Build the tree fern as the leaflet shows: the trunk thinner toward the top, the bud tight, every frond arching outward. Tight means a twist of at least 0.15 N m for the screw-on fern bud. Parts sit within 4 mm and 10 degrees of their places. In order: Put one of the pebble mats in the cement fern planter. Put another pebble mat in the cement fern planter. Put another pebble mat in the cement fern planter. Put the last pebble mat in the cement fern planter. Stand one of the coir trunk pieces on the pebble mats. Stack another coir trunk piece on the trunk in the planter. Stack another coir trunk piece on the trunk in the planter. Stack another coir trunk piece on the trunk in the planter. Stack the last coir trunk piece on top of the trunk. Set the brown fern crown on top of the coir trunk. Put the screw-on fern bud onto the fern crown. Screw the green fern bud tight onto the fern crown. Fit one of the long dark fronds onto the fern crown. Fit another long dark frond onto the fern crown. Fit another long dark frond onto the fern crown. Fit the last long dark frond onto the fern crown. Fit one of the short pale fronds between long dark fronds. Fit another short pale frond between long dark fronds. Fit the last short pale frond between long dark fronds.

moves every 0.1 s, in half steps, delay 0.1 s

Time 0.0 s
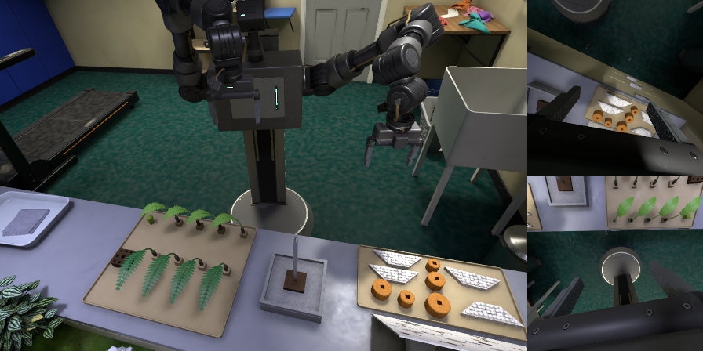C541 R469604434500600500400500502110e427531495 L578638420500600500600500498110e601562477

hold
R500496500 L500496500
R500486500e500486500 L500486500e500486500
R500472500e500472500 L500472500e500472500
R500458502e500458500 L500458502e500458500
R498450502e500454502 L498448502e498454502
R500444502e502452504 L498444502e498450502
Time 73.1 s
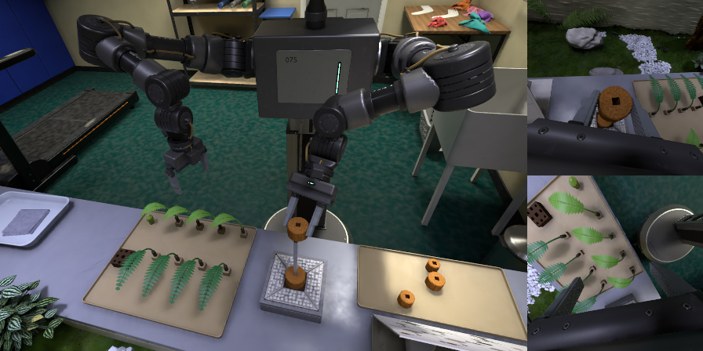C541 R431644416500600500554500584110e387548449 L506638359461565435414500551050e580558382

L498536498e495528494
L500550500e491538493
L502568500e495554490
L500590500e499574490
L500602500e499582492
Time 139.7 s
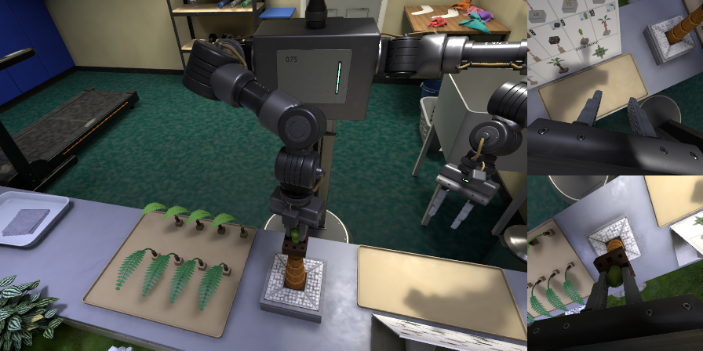C541 R506642361500600500585500447023e464554403 L597643370468591472434500575043e669564420

R496500502500628500500e496498500
R496500502500626500500e498504498
R496500502500628500500e500504498
R496500502500628500500e498504498
R496500502500628500500e498500500
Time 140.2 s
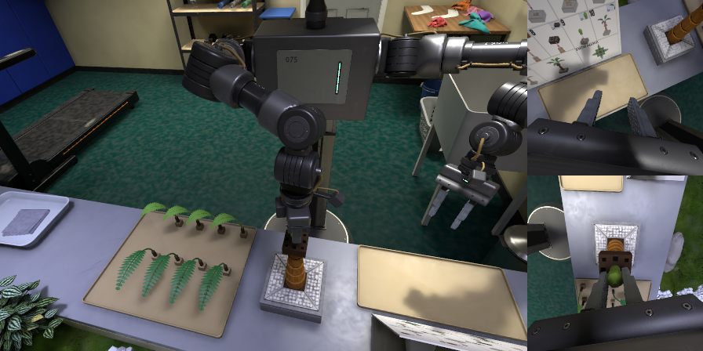C541 R506642361500600500481501402023e464555403 L596643370468591472434500575043e669564420

R496500502500628500500e498498500
R496500502500626500500e498498500
R496500502500628500500e496498500
R496500502500620500500
R496500502500578500500
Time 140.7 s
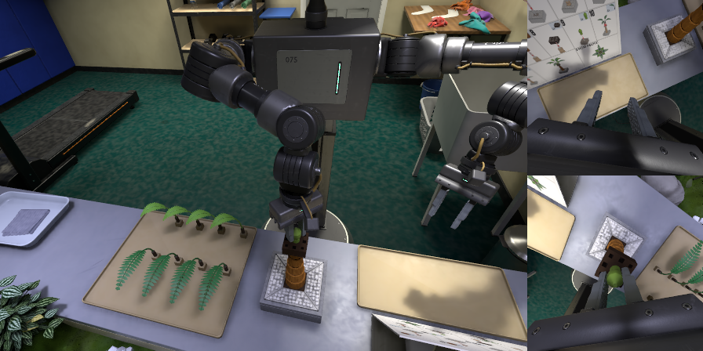C541 R506642361501600500408501461023e463555403 L596643370468591472434500575043e669564420

R496500502500534500500
hold
hold
R496500502500500500510
hold
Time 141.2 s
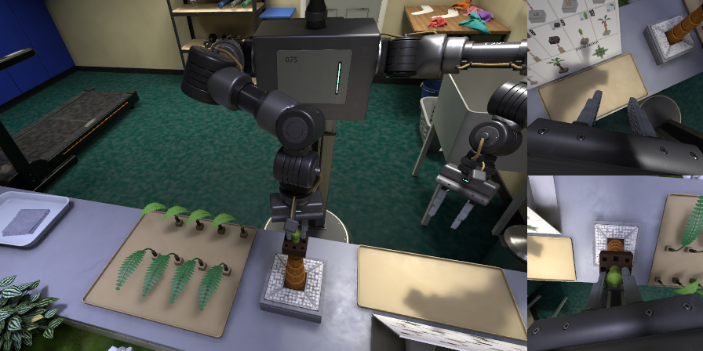C541 R506642361501600500400501495023e462556402 L597643370468591472434500575043e669564420

hold
hold
R502500500500490500500
R502500500500452500500
R502500500500408500500e511476507
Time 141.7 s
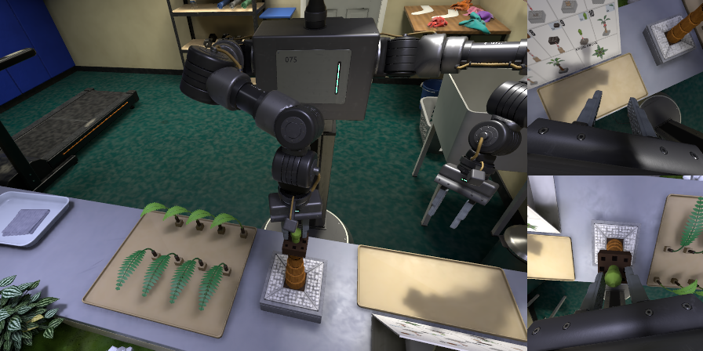C541 R506642361501600500401501484033e463556402 L596643370468591472434500575043e669564420

R500500502500378500500
R498498500500372500500
R498498500500372500500
R500500500500374500500e519468510
R500500500500374500500
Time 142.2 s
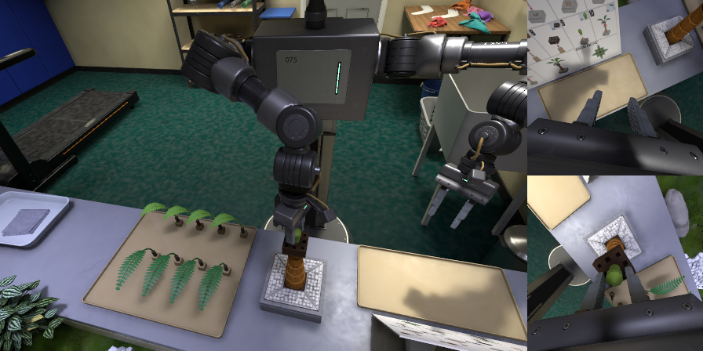C541 R506642361500600500465501406033e466549405 L596643370468591472434500575043e669564420

R500498502500374500500e513480507
R500498502500372500500e504494504
R500500500500372500500e502502500
R498500498500374500500e500502500
R500500498500374500500e500500500
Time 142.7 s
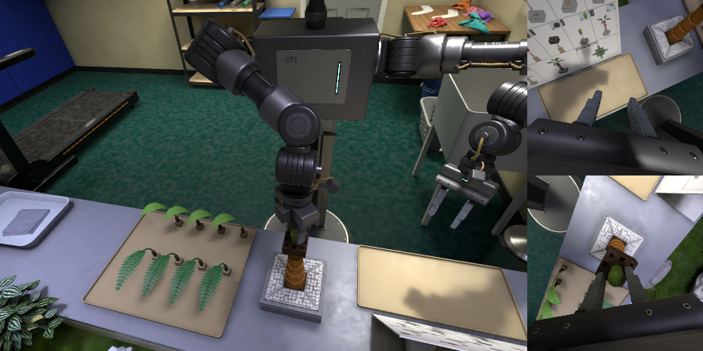C541 R506642361500600501566501425033e468546405 L596643370468591472434500575043e669564420

R500500500500372500500e500500500
R500500500500372500500e500500500
R500500502500372500500e498500500
R500500500500374500500e498496502
R500498500500372500500e500496502
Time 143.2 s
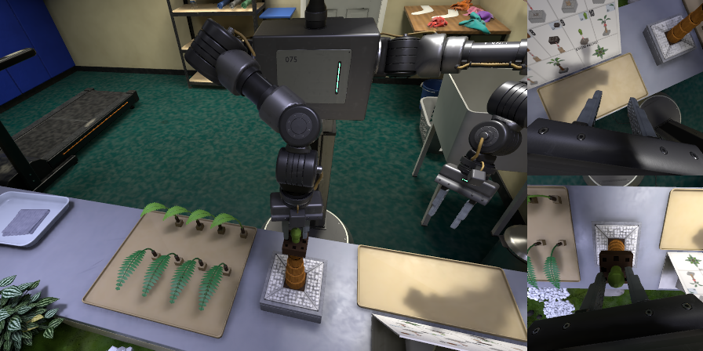C541 R506642361499600500597501523033e468546405 L596643370468591472434500575043e669564420

R500498500500372500500e498496502
R500500500500372500500e496500500
R498500500500372500500e496498500
R498500500502372500500e498500500
R498500500500372500500e498500500
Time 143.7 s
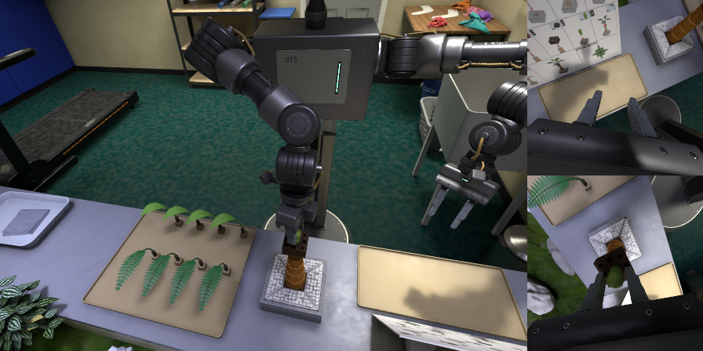C541 R506642361499600499536501593033e468546406 L596643370468591472434500575043e669564420

R500500500500372500500e498500500
R500500502500372500500
R500498500500372500500
R500500502500380500500
R500498500500420500500
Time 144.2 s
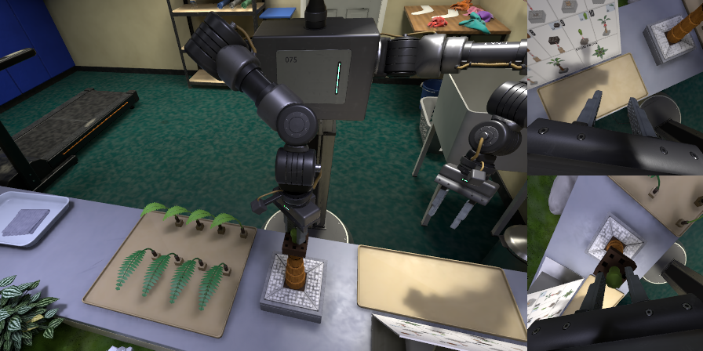C541 R506642361500600499427501569033e469543407 L596643370468591472434500575043e669564420

hold
R500500500
R500500500500500500500
hold
R500500500
R500500500500500500467
